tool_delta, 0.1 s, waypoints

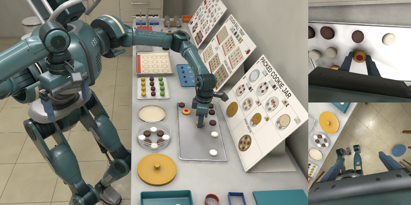R -232 490 629, 0 100 0, -60 0 -80, 110. L 213 802 930, 0 100 1, -21 1 -98, 39. Base. Camera 821, 1 60 80, 100 -1 0

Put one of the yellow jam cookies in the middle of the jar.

R500499501 L498500481499500500499 B500500500
